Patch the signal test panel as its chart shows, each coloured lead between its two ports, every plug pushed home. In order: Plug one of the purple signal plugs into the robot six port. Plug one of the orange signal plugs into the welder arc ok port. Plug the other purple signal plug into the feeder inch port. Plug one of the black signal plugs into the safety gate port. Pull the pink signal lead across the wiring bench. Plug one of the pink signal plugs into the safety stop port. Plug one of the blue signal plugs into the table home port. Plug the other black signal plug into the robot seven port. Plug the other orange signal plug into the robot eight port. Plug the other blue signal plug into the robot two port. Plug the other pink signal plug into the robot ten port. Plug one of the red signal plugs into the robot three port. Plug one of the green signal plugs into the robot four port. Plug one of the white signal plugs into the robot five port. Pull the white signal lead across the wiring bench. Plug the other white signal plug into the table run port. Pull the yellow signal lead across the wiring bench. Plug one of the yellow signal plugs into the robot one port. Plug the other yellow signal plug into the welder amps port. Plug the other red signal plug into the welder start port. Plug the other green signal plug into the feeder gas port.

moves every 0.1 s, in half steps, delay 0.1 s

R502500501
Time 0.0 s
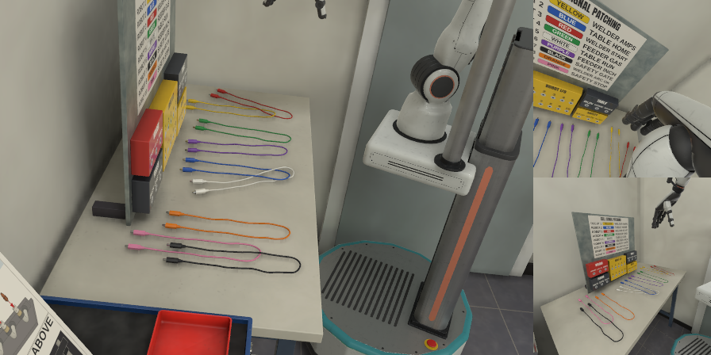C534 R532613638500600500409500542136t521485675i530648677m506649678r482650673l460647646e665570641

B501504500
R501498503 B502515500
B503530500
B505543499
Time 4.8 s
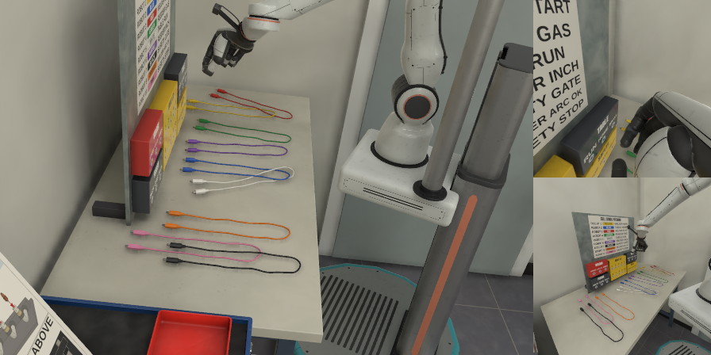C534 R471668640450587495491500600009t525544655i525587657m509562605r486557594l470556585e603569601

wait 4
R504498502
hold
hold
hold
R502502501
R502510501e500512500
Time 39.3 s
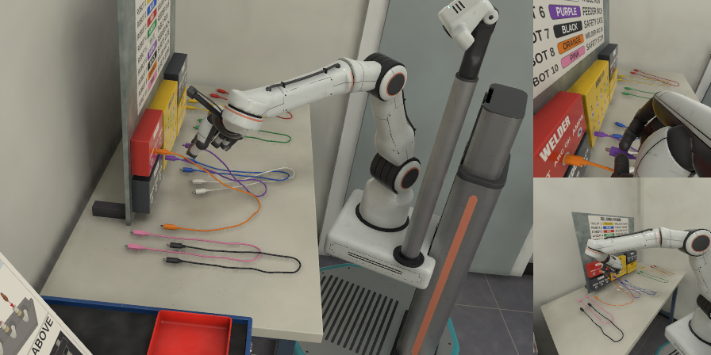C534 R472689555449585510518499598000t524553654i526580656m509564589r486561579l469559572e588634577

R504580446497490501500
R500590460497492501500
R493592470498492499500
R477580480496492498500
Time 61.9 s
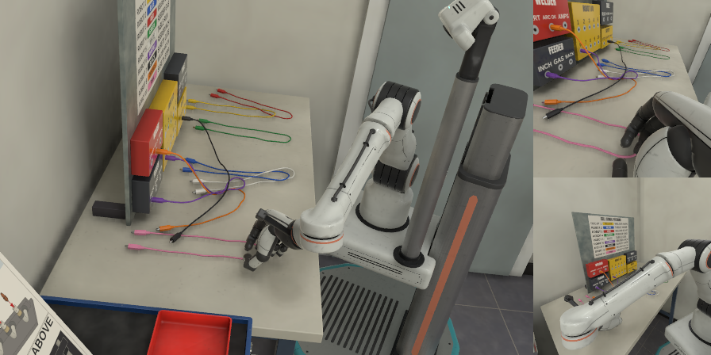C534 R511727504450587504506499600008t524546655i525588656m509562605r486557594l470555585e594642554

R494506508
R496504509
R496504509
R496506507497500501500
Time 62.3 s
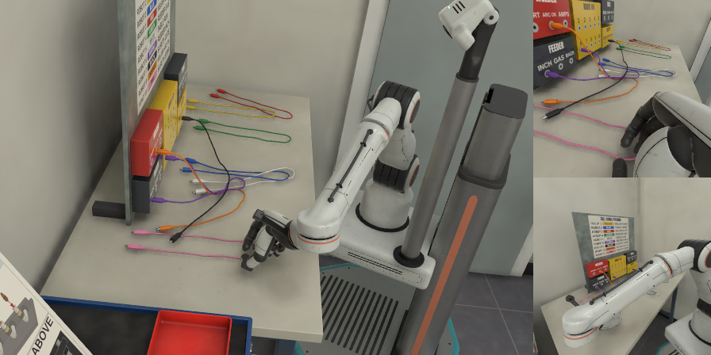C534 R510729505450587504506499600008t524546655i525588656m509562605r486557594l470555585e594642554

R496508505
R496506505
R496506505
R498508504
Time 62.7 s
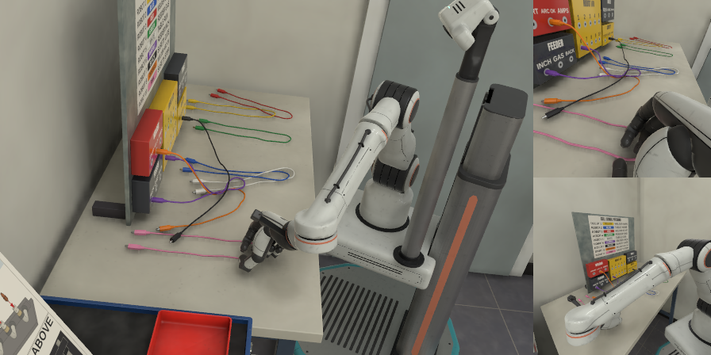C534 R509730506450587503506500600008t524546655i525588656m509562605r486557594l470555585e593642554

R499508502
R499506502
R499506502
R501506503
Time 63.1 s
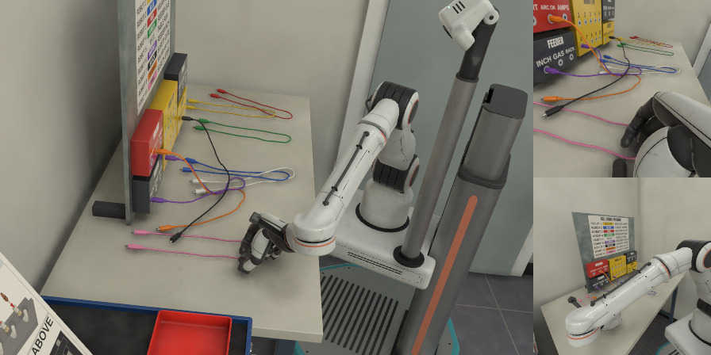C534 R508732506450587503506500600008t524546655i525588656m509562605r486557594l470555585e593642554

R502504501
R502506501
R501498503
hold
hold
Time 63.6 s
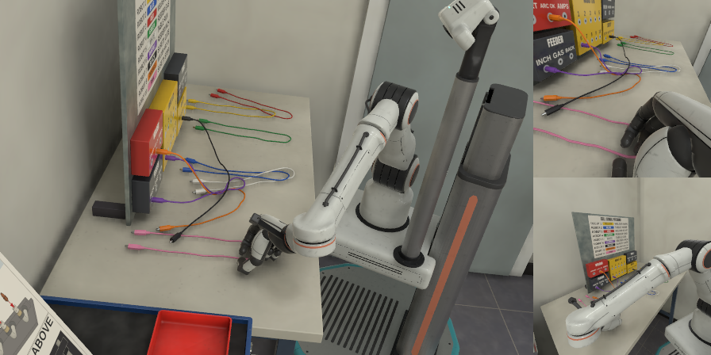C534 R508733506450587503506500600008t525546654i525588656m509562605r486557594l470555585e593642554

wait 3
Rt500505500i501495500
R500500500
Ri501495500
R501500503t499503500i500495500
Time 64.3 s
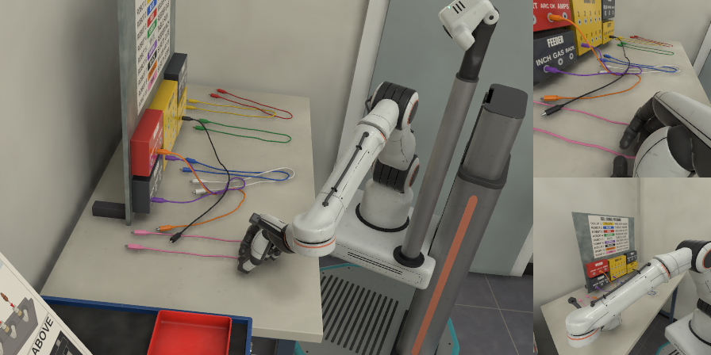C534 R508733506450587503506500600001t525550654i526584657m509562605r486557594l470555585e593642554

Ri500495500
Rt499503500i500495500
Rt500503500i501495500
Rt500504500i501495500
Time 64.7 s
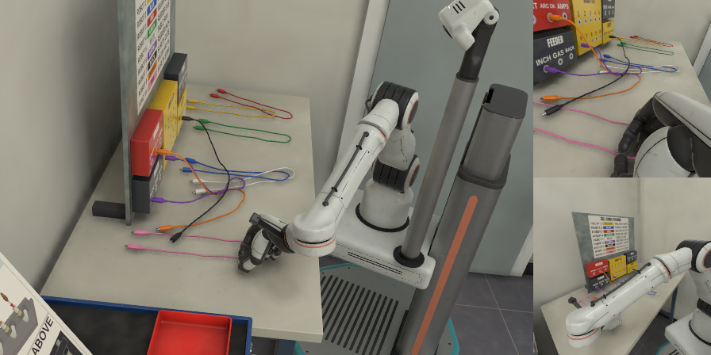C534 R508733506450587502506500600000t524553654i526578657m509562605r486557594l470555585e593642554

Rt500504500
Rt500504500
Rt499504500i500495498
Rt499504500
Rt499504500
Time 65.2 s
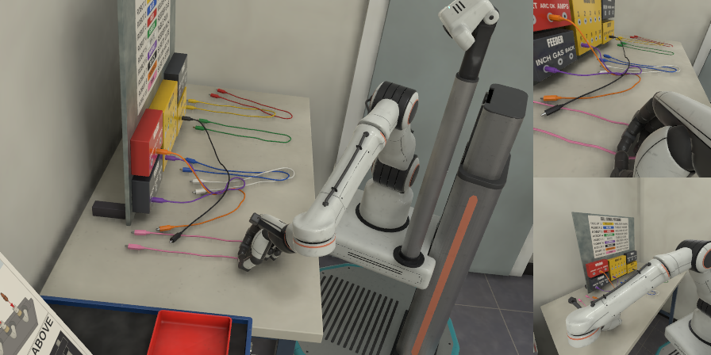C534 R508733506450587503506500600000t525557655i527575657m509562605r486557594l470555585e593642554

R501502503t500503498m500500499r500500499l500500499
Rt501506496i502493495m500500496r500500496l501501497
Rt501509495i502490494m500499495l501501496
R500502500m500500495r500500496l501501496
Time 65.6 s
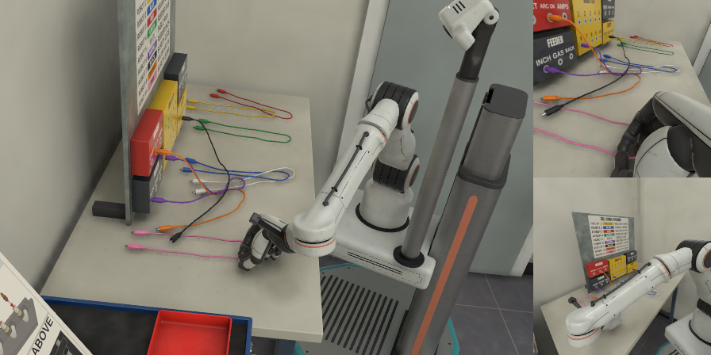C534 R508733506450587502506500600000t525557655i527574657m509562604r486557593l470556583e593642554

Rm500500495r500500496l501501496
R504498500m500500496r500500496
R511488496m500500496r500501496l500501497
R524480492m500500496r500501496l500501497
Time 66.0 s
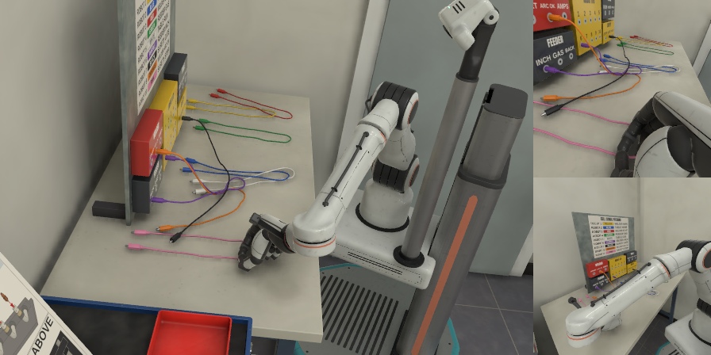C534 R509733506450587503506500600000t525557655i526574657m509562597r486557587l470557578e593642554

R541484484t501507497i502493496m500500496r500501496l500501497
R557494479t500504498i501495497m500500496r500501496l500501497
R566498474m500501497
R568498471t500505498m500502498r499502498
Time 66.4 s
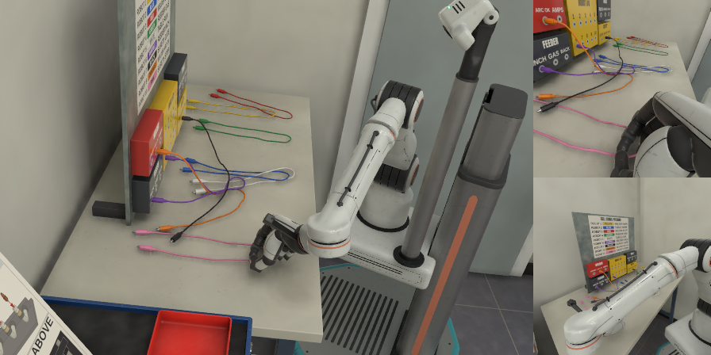C534 R517730503450587502506500600000t525557655i527574657m509562592r486558582l470558574e596641554

R568498471501502498500i501494497
R567500473t500506497i501493496m500501499r499502499
R563502475t501507497l500501499
R558502477500500500500t500506497
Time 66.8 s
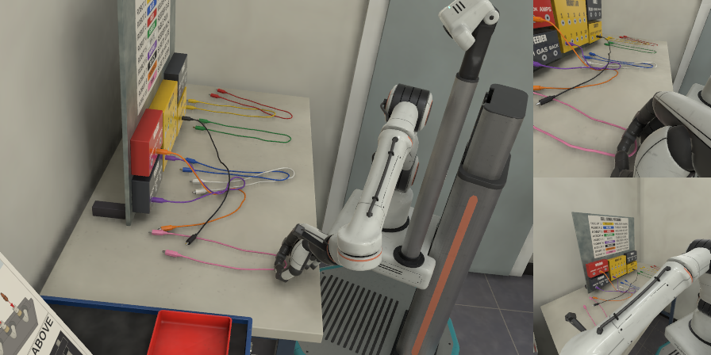C534 R532730496450587503506500600000t525557655i526574658m509564590r486560580l469559573e601641551

R547502481t500505497i501494496r500501499
R530502488t500506497
Rt501507497i502493496
R502500501t500506497
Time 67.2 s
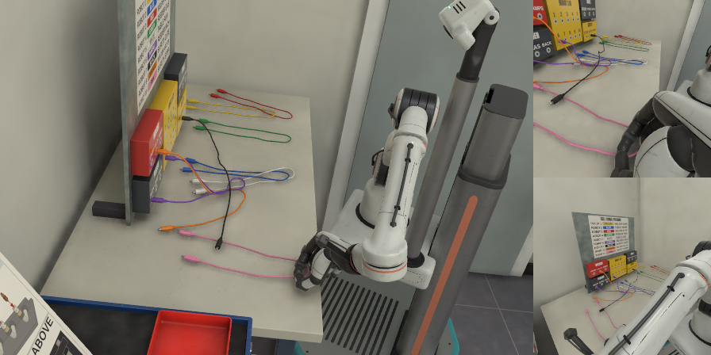C534 R543731491450586504506499600000t525557655i526574657m509564589r486561579l469560572e605642549

Rt500504498i501495497
hold
Rl501499501
Rm500500501r500500501
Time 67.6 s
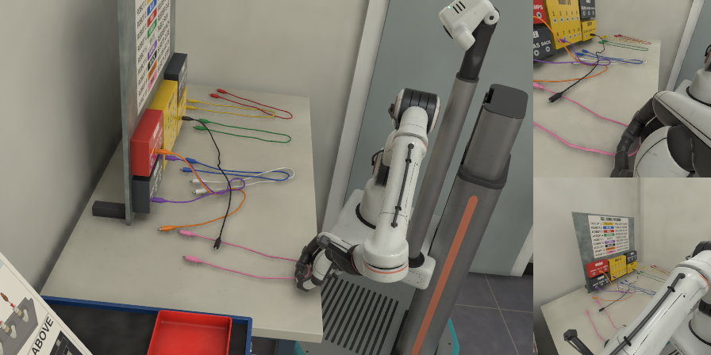C534 R543731491450587504506500600000t525557655i527574658m509564589r486561579l469560572e605642548

R498498504
hold
hold
hold
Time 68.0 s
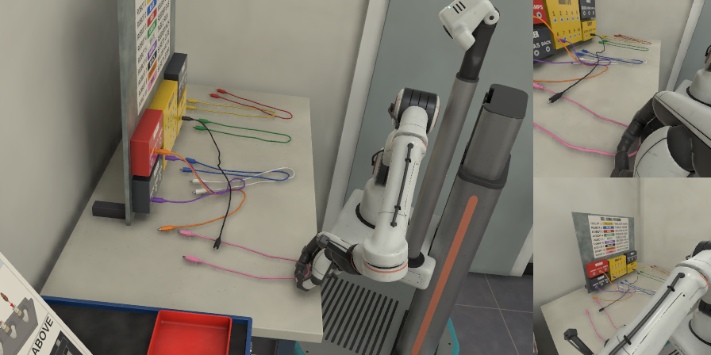C534 R543731491450587503506500600000t525557655i527574658m509564590r486561581l469559573e605642549

Rt500503498i501496497m500499501r500500501l500500501
Rt500498499i500502498m500500503r500499502l501499502
Rt500491500i499510499m499498510r500497509l501497508
Rt499489501i498513500m499499513r500498506l502496507
Rl501498507
Rt500496500i499504500m500499504r500500503l500500504
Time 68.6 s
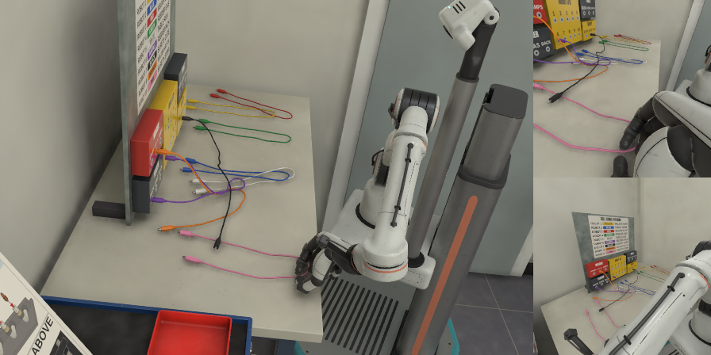C534 R543731491450587504506500600005t524548655i525586657m509562602r486558588l470555581e605642549

Rm500500502l500500502
Rr500500503l500500502
R499498502r500500503
hold
Rr500499502
hold
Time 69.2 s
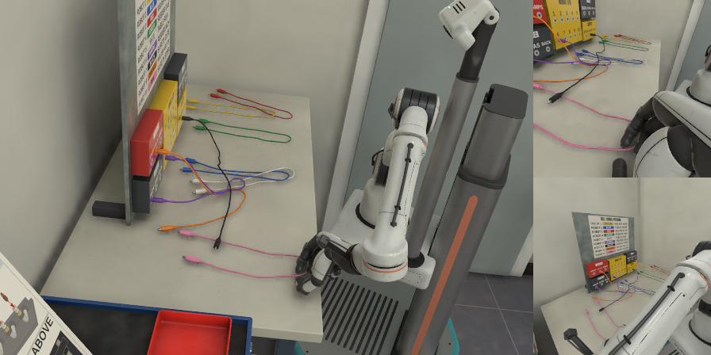C534 R542731491450587504506500600008t524545655i525588657m509562605r486558593l470555585e605642549

R496492505
R484476510
R464466518500502500500
R441468529
R421476539500504500500
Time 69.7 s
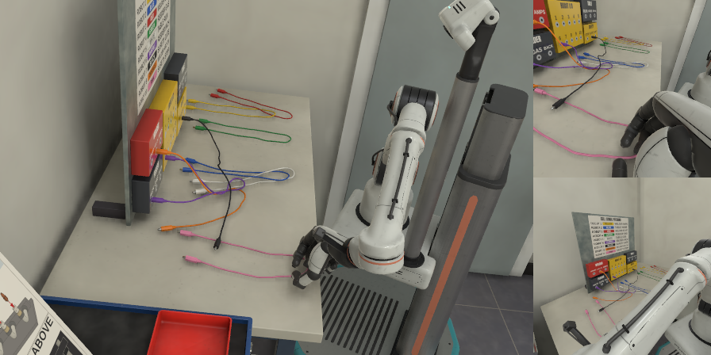C534 R539726493450587504507500600008t524545655i525588657m509562605r486557594l470555585e604641551

R411482546500506500500
R406486547500506500500
R403486548499506502500
R403486548
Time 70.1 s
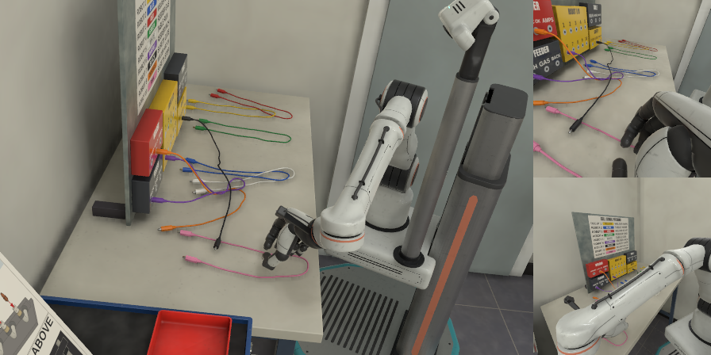C534 R520722502451587505510500599008t524545655i525588657m509562605r486557594l470555585e597640554

R405488549501504503500
R407488548501506503500
R406488547499506502500
R410496543499504502500
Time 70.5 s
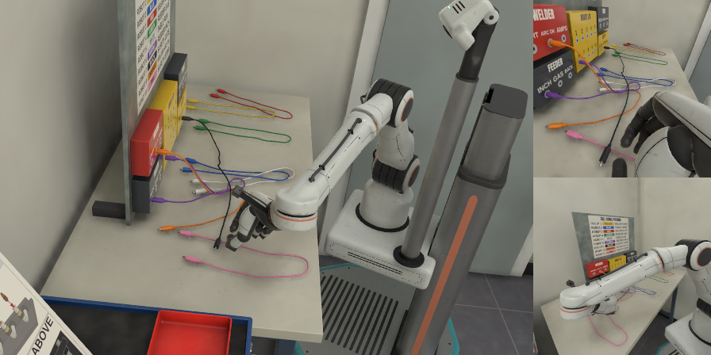C534 R498720513451587507514500599008t524545655i525588657m509562605r486557594l470555585e589642556

R420512536501504503500
R437528529
R461534516
R481528506499500502500
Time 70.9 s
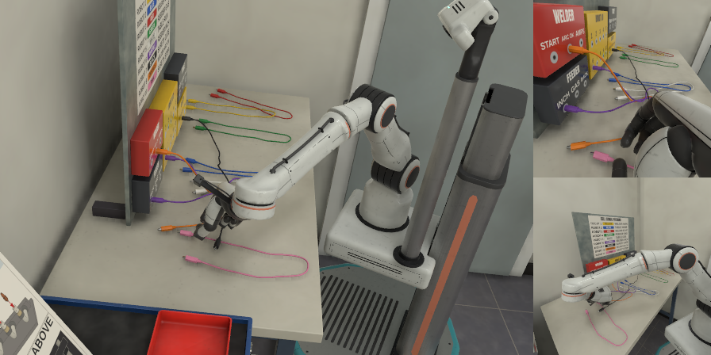C534 R481722522452587509518500598008t524545655i525588657m509562605r486557594l470555585e579647556

R496514500
hold
hold
hold
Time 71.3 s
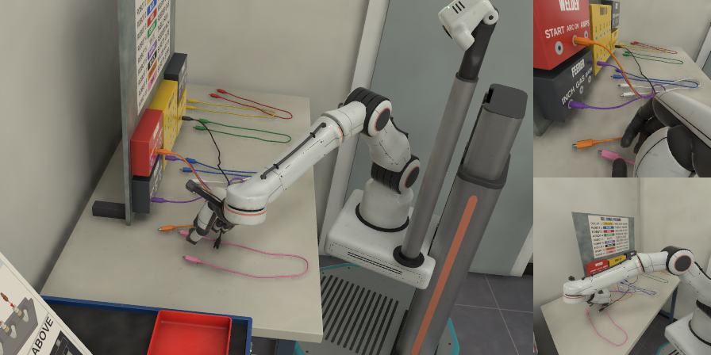C534 R478726523451587509518500598008t524545655i525588657m509562605r486557594l470555585e577649555

hold
R503500499
hold
hold
hold
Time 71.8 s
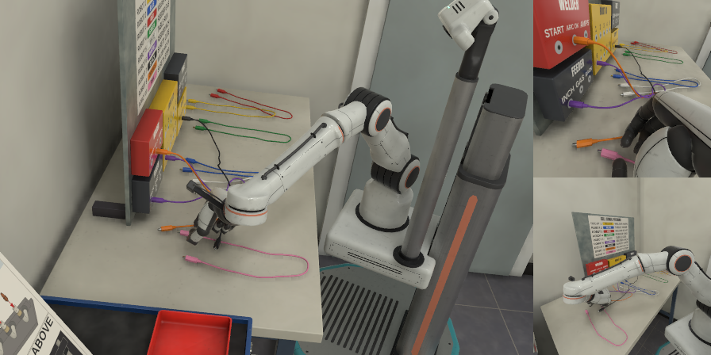C534 R478726522451587509518500598008t524545655i525588657m509562605r486557594l470555585e578649555

hold
R498502504500498500500
R495504506
R494504508
R495504506500498500500
R495506506
